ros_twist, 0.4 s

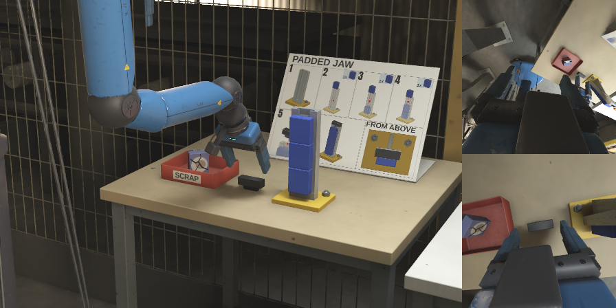R 463 -420 873, 47 -17 -87, -34 -94 0, 84. L 631 -87 1180, 0 0 -100, 0 -100 0, 94. Base. Camera -1260 -673 1460, 94 16 -31, 17 -99 0

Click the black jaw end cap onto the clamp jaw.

right_twist: {linear: {x: 0.022, y: -0.009, z: -0.055}, angular: {x: 0.00, y: 0.00, z: 0.00}}
right_gripper: {position: 0.084}
left_twist: {linear: {x: 0.000, y: 0.000, z: 0.000}, angular: {x: 0.00, y: 0.00, z: 0.00}}
left_gripper: {position: 0.094}
cmd_vel: {linear: {x: 0.000, y: 0.000}, angular: {z: 0.000}}
